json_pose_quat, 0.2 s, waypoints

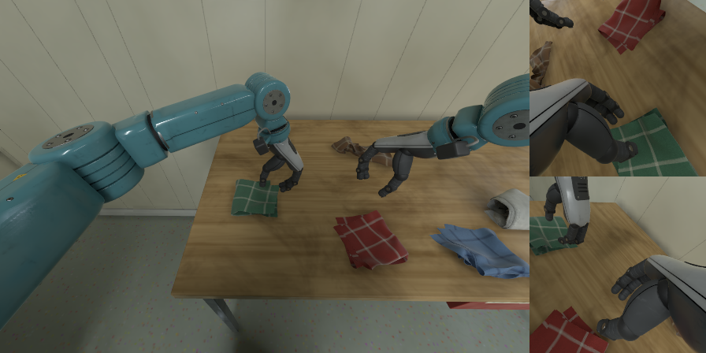R 498 -239 923, -14 14 -98, 94 34 -9, 44, tips 15 17 124, 21 76 126, 5 76 125. L 539 -23 870, -5 39 -92, -13 91 40, 41, tips 15 -19 124, 21 -75 125, 4 -75 126. Base. Head 0 45. Camera 210 0 1228, 71 0 -71, 0 -100 0
{"right": {"position": [0.498, -0.239, 0.923], "rotation": [0.098, -0.576, -0.812, -0.015], "gripper": 0.044, "thumb": [0.015, 0.017, 0.124], "index": [0.021, 0.076, 0.126], "middle": [0.005, 0.076, 0.125]}, "left": {"position": [0.539, -0.023, 0.870], "rotation": [0.012, 0.071, -0.977, -0.202], "gripper": 0.041, "thumb": [0.015, -0.019, 0.124], "index": [0.021, -0.075, 0.125], "middle": [0.004, -0.075, 0.126]}, "base": [0.000, 0.000, 0.000], "head": [0.000, 0.784]}

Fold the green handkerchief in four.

{"right": {"gripper": 0.045, "middle": [0.005, 0.077, 0.125]}, "left": {"position": [0.540, -0.007, 0.903], "rotation": [0.024, 0.178, -0.976, -0.123], "gripper": 0.040}, "head": [-0.006, 0.786]}
